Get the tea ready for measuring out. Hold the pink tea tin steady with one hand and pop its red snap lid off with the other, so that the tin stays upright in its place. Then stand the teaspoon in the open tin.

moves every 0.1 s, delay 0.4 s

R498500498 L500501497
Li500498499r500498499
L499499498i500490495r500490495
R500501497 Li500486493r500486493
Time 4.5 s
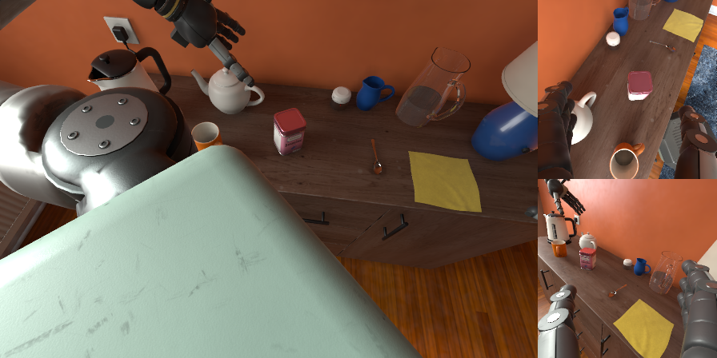C561 R623582297452516586583476551126t500425645i523574647m500574647r477574647e615593170 L489582376561577518526501404126t500576645i523426647m500426647r477426647e389544308

Li500480489r500480489
Li500485491r500485491
Li500487491r500487491
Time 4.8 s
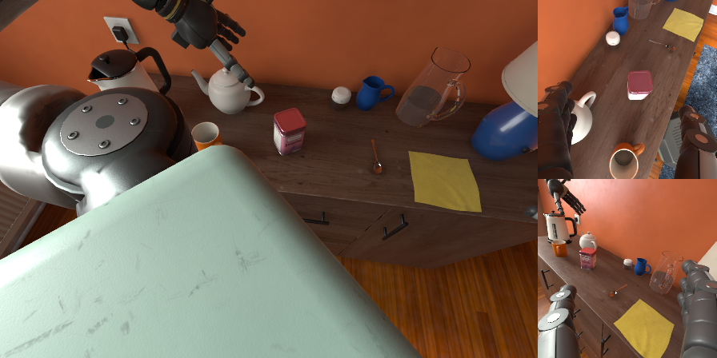C561 R623582297452516586583476551126t500425645i523574647m500574647r477574647e615593170 L489582376562577518526501404126t500576645i523426646m500426647r477426646e389544308

Li500491493r500491493
hold
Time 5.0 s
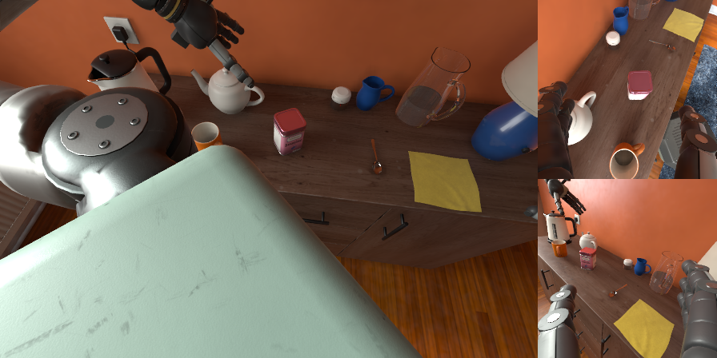C561 R623582297452516586583476551126t500425645i523574647m500574647r477574647e615593170 L488582376562577518526501404126t500576645i523418643m500426647r477418643e389544308

hold
R494503501t500503500i500496500m500496500r500496500 L501501497t500496500m500504500
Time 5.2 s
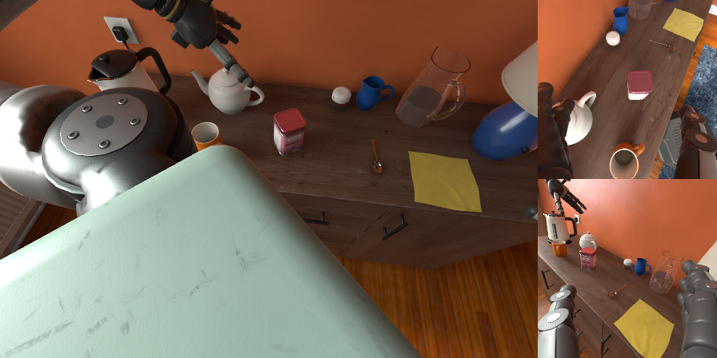C561 R623582297452516586583476551126t500425645i523574647m500574647r477574647e615593170 L488582376562577518526501404126t500576645i523406636m500426647r477406636e389544308

R485506506500500501500t500507500i500493500m500493500r500493500 L503504497t500493500m500508500e508502522
R475510512499500502500t500510500i500490500m500490500r500490500 L505507497501500499500t500490500m500510500e508505521
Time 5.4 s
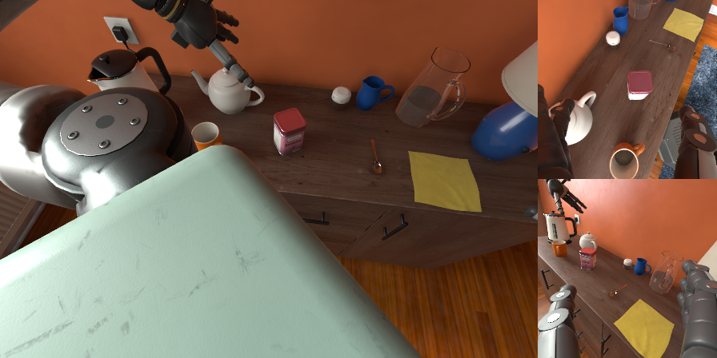C561 R623582297452516586583476551126t500425645i523574647m500574647r477574647e615593170 L488582376562577518526501404126t500576645i523400632m500426647r477400632e389544308

R467513517498500502500t500511500i500490500m500490500r500490500 L505509496501500498500t500489500m500510500
R461516520498501502500t500503501i500499500m500499500r500499500 L505512495t500494501m500504501
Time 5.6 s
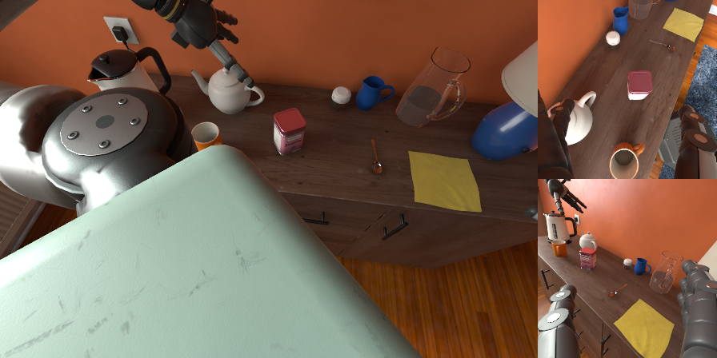C561 R623582297452516586583476551126t500425645i523574647m500574647r477574647e615593170 L488582376562577518526501404126t500576645i523398630m500426647r477398630e389544308

R457518521498501503500t500511502i500495501m500495501r500495501 L504513496500500499500t500489502i500502502m500520502r500502502
R456521521498500503500t500497499i500499499m500499499r500499499 L505514495500500498500t500503499i500500499m500501499r500500499
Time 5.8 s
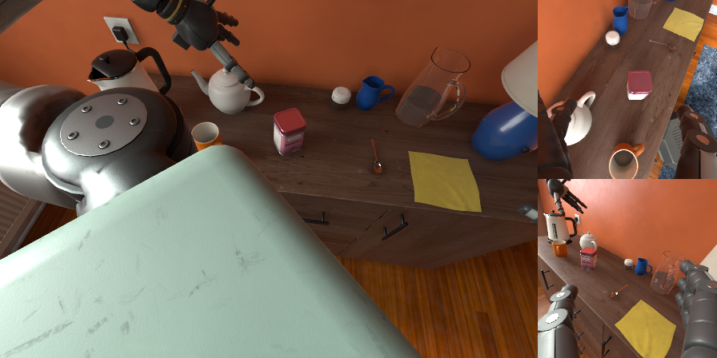C561 R621583299452516586583476551124t500428645i523570647m500570647r477570647e615595171 L489583376562577518526501404124t500572645i523398630m500430647r477398630e389546309

R456521520499500502500t500501498i500497499m500497499r500497499 L505516495t500500499m500500499
R455523520498501502500t500500498i500499499m500499499r500499499 L505517495501500498500t500500498
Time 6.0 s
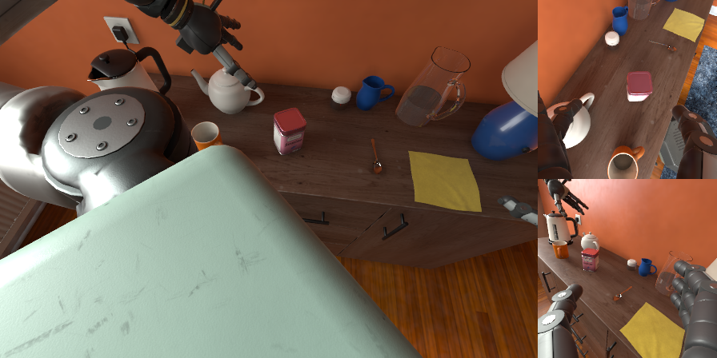C561 R614585303451517586583478551111t500434646i523563647m500563647r477563647e613598173 L490585375563576518526501404111t500566645i523398630m500437647r477398630e389547308

R456522520498501503500t500509501i500496501m500496501r500496501 L505517495t500496500i500498498m500508500r500498498
R457523520498500503500t500520501i500490501m500490501r500490501 L505517495t500486501i500499499m500524500r500499499
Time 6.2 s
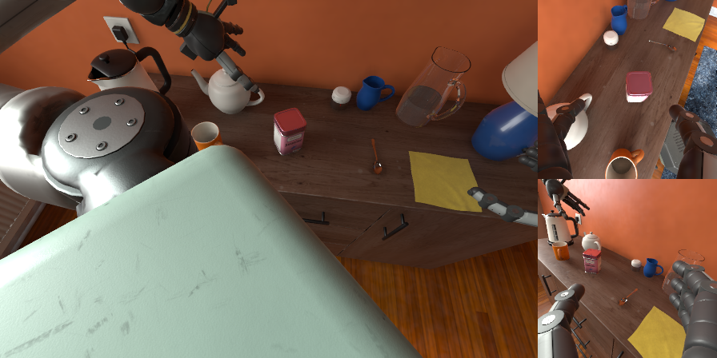C561 R605589308452517586584481551109t500436646i523563647m500563647r477563647e610602176 L492588375563576518526501404103t500562646i523398630m500441648r477398630e389547308

R458524520498500502500t500501500i500499500m500499500r500499500 L505516495500499499500t500496500i500496496m500503500r500496496
R458525521498501502500t500495498i500503499m500503499r500503499 L505515496500499498500t500502499i500497498m500490499r500497498
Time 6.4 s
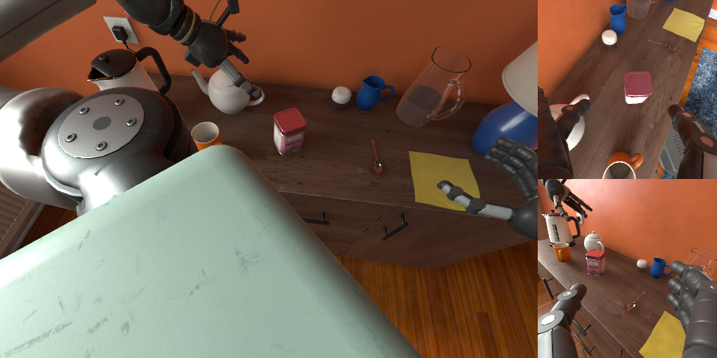C561 R595594313451518585584483552105t500437646i523560647m500560647r477560647e606607179 L493592374564575518526500404101t500563646i523400632m500444647r477400632e389548307

R457525521498501502500t500490498 L505514497501500498500i500497498r500497498
R458525521498501503500 L505514497i500496496r500496496e508505522
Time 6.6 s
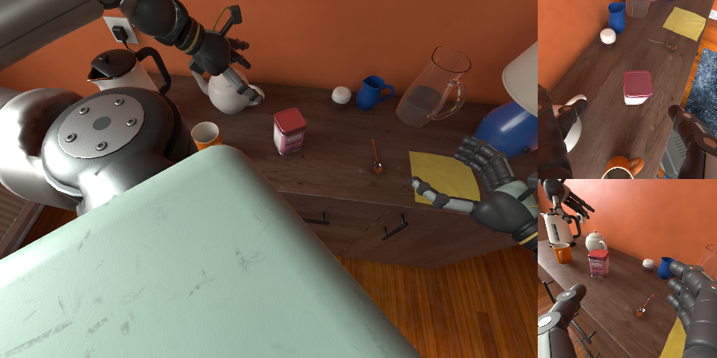C561 R585598318451518585585486551102t500439645i523559647m500559647r477559647e602611182 L494596373565574518526501404100t500561645i523402633m500444647r477402633e389548306

R459525521498501503500t500498500 L505513496500500499500i500497497r500497497
R459526522498500502500i500501500m500501500r500501500 L505511497i500496496r500496496
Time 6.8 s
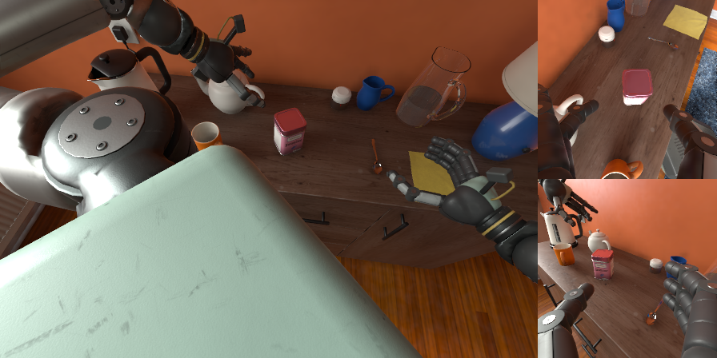C561 R576603322451519585585488552087t500449646i523554647m500554647r477554647e598615186 L495599373565574518527500404080t500555646i523403634m500457648r477403634e389549306

R461526522498500502500 L504510498500500499500i500496496r500496496
R463526522498501502500 L505509498501500499500
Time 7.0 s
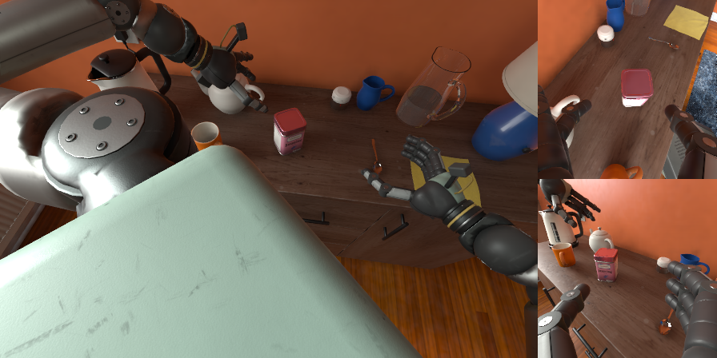C561 R567609327451519585585490552099t500441645i523558647m500558647r477558647e593618190 L497603372566573519527500404096t500559645i523400632m500445647r477400632e389549306

R466524521498501502500 L505509498
R470521519498501502500e483498536 L505507498500500499500
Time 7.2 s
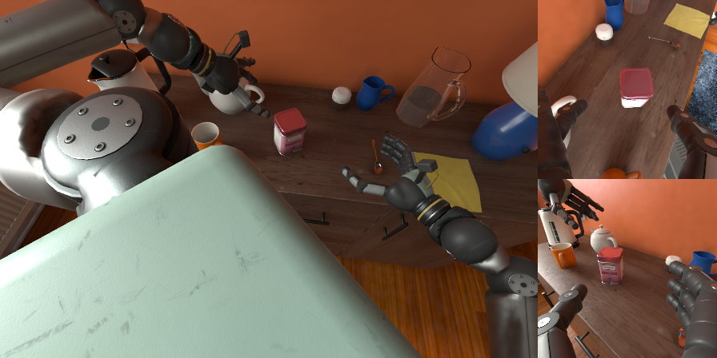C561 R558614332451520585585493551102t500439645i523559646m500559646r477559646e588622194 L498606372567572519527500404100t500560645i523401632m500442647r477401632e389551307

R475518517499501502500 L504506498500500499500
R480516514 L504505498
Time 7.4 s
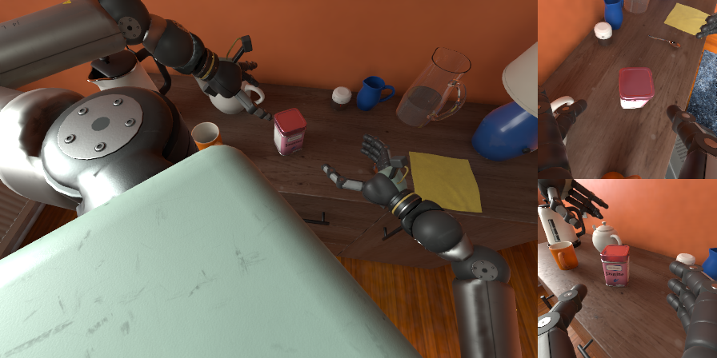C561 R549620338450520584585495552102t500439645i523559646m500559646r477559646e583624198 L499608372567572519527500404100t500560645i523401632m500442647r477401632e390551307

R484514512 L503505498
R487511509499500500500 L503504498
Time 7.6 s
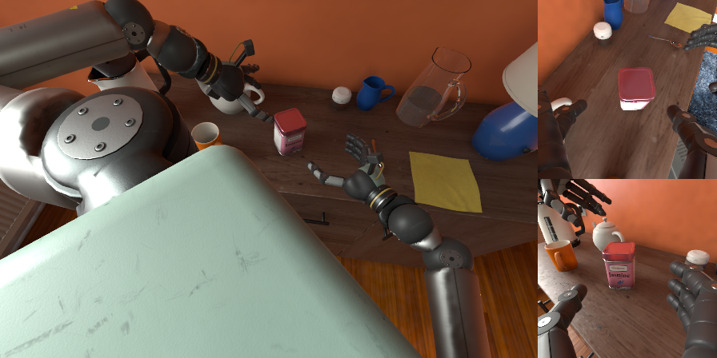C561 R542625343450521584586497552103t500439645i523559646m500559646r477559646e577626202 L501610372567572519527501404100t500560645i523401632m500442647r477401632e390551308

R490508507 L502503498
R495505504 L501502498
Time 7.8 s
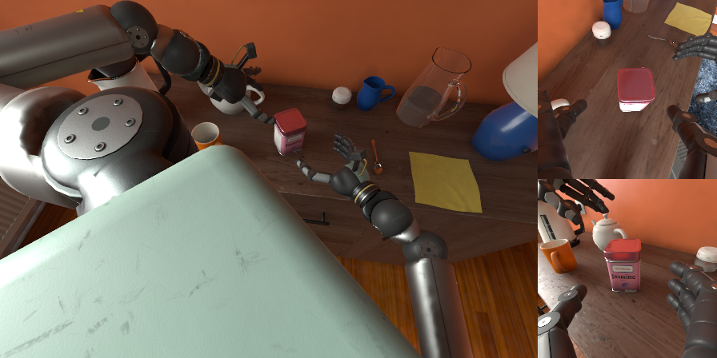C561 R536629347450521584586499551103t500439645i523559646m500559646r477559646e574626206 L502611372568571519527500404100t500560645i523401633m500442647r477401633e390551309

R498502500
R500501498
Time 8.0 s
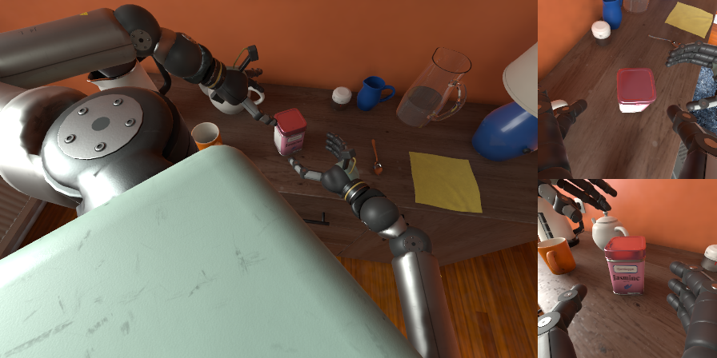C561 R533632350450521584586499551103t500439645i523559646m500559646r477559646e572626208 L502613372568571519527500404101t500560645i523401633m500442647r477401633e391551310

L500499498
hold
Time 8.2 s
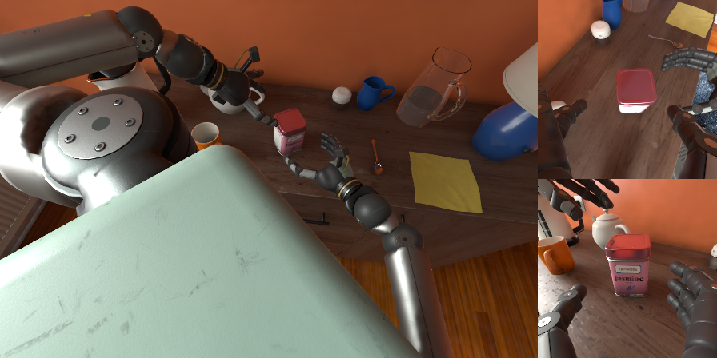C561 R530634352450521584586500551103t500439645i523559646m500559646r477559646e570626210 L503613372568571519527500404101t500560645i523401633m500442647r477401633e391552310

R498503503 L503504498
R495507510 L509510497
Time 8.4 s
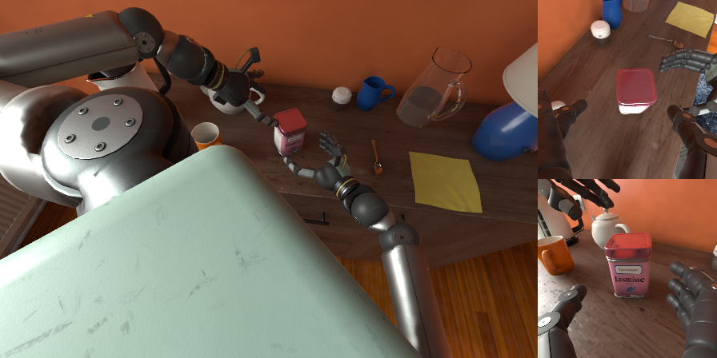C561 R530634352450521584586500551103t500439645i523559646m500559646r477559646e570626211 L503614372568571519527500404101t500560645i523401633m500442647r477401633e391552310

R492511516 L515514497
R491512519 L517517497
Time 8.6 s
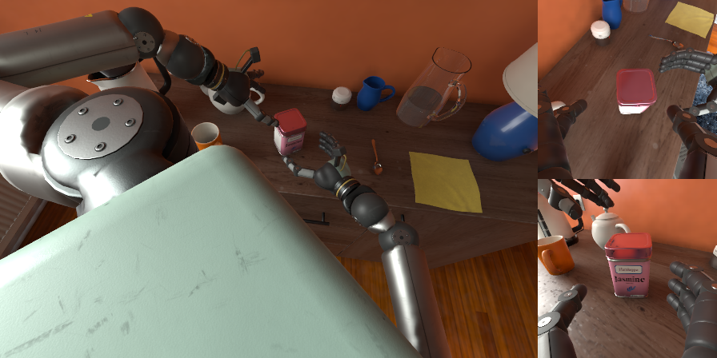C561 R530634352450521584586500551103t500439645i523559646m500559646r477559646e570626211 L503613372568571519527500404101t500560645i523401633m500442647r477401633e391552311

R491512519 L518517497
R491511517 L516516497e518504532
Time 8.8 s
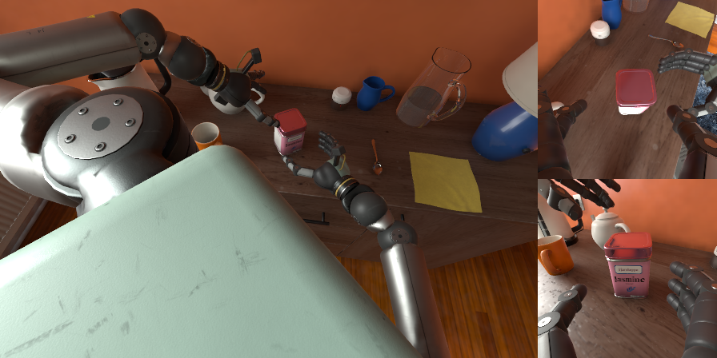C561 R529635354450521584586500551103t500439645i523559646m500559646r477559646e569626212 L504615372568571519527500404101t500560645i523401633m500442646r477401633e391552312

R493507511e499483533 L511511496
Re510482527
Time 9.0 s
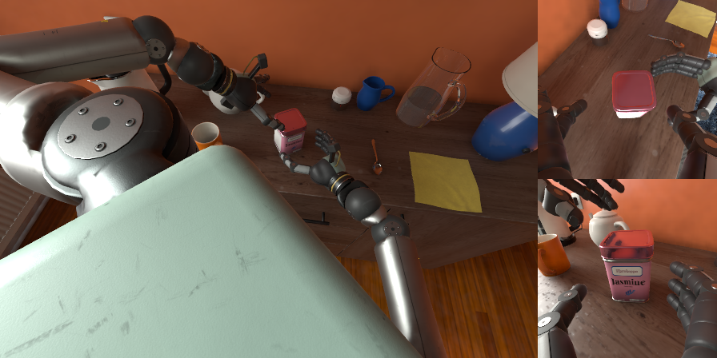C561 R527638358450521584586500551103t500439645i523559646m500559646r477559646e568625216 L508618372568571519527500404101t500560645i523401633m500442646r477401633e393552315

Re515481523 L500500496
Re515481523
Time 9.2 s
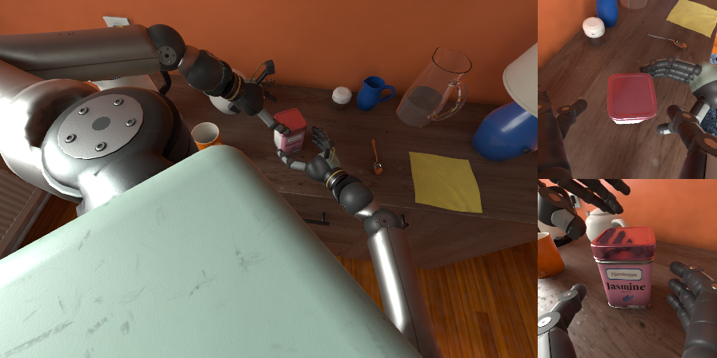C561 R525640362450521584586500551103t500439645i523559646m500559646r477559646e566624219 L512622371568571519527500404101t500560645i523401633m500442646r477401633e395552319

R500500499t500503500i500497500m500497500r500497500e512480526 L500501497t500498500m500502500
R497504505t500506500i500494500m500494500r500494500e504479531 L504506499i500496497r500496497
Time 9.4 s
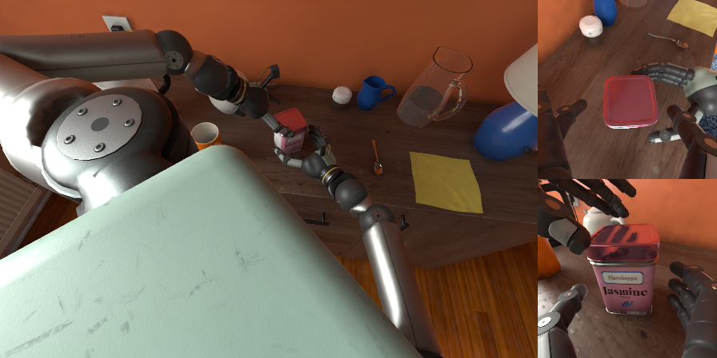C561 R524641364450521584586500551103t500439645i523559646m500559646r477559646e566622222 L514623370568571519527500404101t500560645i523401633m500442646r477401633e397553321

R494506510t500505500e493481534 L508511501t500491501i500498498m500514501r500498498
R494506510i500496500m500496500r500496500e487484532 L509512501t500499500i500496497m500502500r500496497
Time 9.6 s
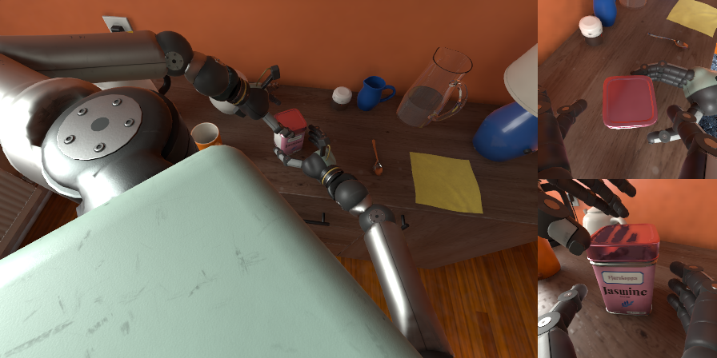C561 R524641364450522584586500551103t500439645i523559646m500559646r477559646e570621222 L514623370568571519527500404101t500560645i523401633m500442646r477401633e396553321

R495505507t500502500i500496500m500496500r500496500e487486528 L507509500t500497500m500503500
R496503503t500502500i500494500m500494500r500494500e488487526 L504506499t500499500m500502500
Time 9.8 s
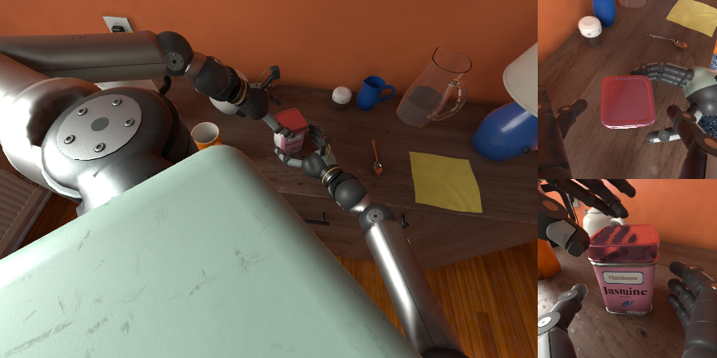C561 R524641365450521584586500551100t500440645i523558646m500558646r477558646e574619224 L514623371568571519527500404099t500560645i523401633m500442646r477401633e397553322

R497501500t500503500i500494500m500494500r500494500e489488524 L502503497t500497500m500504500
R498500498t500504500i500494500m500494500r500494500e490488523 L501501496t500496500m500504500
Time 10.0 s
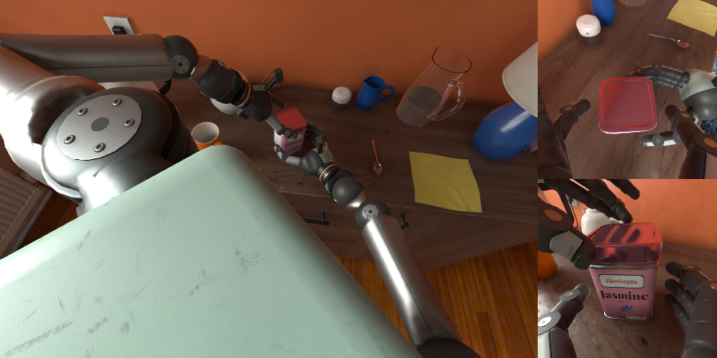C561 R522643368450521584586500551093t500443645i523554646m500554646r477554646e574617227 L516626371568571519527500404090t500556645i523400631m500448647r477400631e398553325

Rt500504500i500494500m500494500r500494500e491487522 Lt500495500m500504500
Rt500504500i500494500m500494500r500494500 Lm500504500
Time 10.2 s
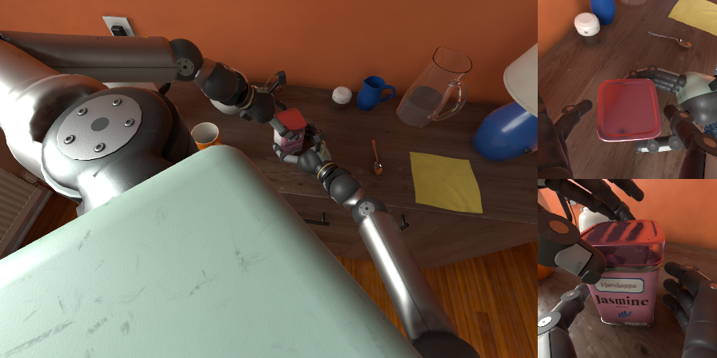C561 R521644369450522584586500551091t500444645i523552646m500552646r477552646e572616228 L518628371568571519527500404090t500556645i523398630m500448647r477398630e400553326

Rt500504500i500495500m500495500r500495500 Lt500497500m500499500
Rt500505500i500495500m500495500r500495500 Lt500497500m500499500
